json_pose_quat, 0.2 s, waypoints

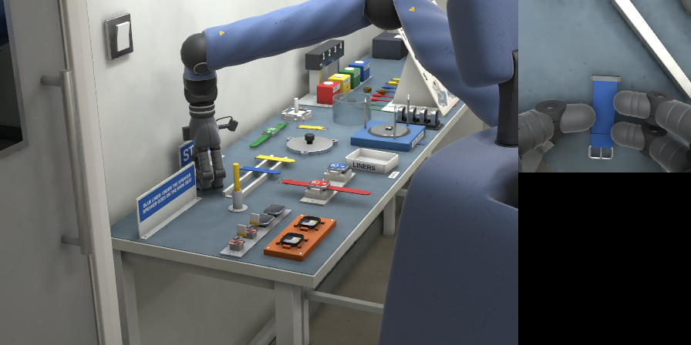R 921 20 3, -1 0 -100, -96 27 1, 14, tips 0 -20 159, 15 17 160, -15 17 161. Base. Camera -744 993 768, 77 -52 -36, -57 -82 -3
{"arm": {"position": [0.921, 0.020, 0.003], "rotation": [0.004, 0.604, -0.797, -0.002], "gripper": 0.014, "thumb": [0.000, -0.020, 0.159], "index": [0.015, 0.017, 0.160], "middle": [-0.015, 0.017, 0.161]}, "base": [0.000, 0.000, 0.000]}

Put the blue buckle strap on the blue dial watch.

{"arm": {"gripper": 0.000, "thumb": [0.000, -0.015, 0.156], "index": [0.015, 0.014, 0.159], "middle": [-0.015, 0.013, 0.158]}}
